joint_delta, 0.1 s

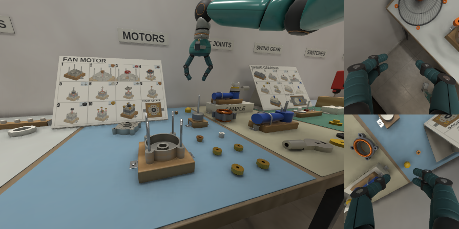R joints 72 94 -29 84 89 -100 -20, 507 -521 184, 13 -7 -99, 85 53 8, 48, tips 0 -33 145, 12 32 147, -12 32 147. L joints 60 109 -27 87 -90 84 -69, 493 599 219, 29 26 -92, 29 -94 -17, 60, tips 0 39 145, 12 -38 147, -12 -38 147. Torso joints 407. Base. Head -42 16. Camera 168 -63 162, 71 -64 -27, -67 -74 0

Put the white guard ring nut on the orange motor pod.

R611395430315428451403499t500500500i500500500m500500500 L498499498501499497501501t500500500i500500500m500500500 T502 B500500500
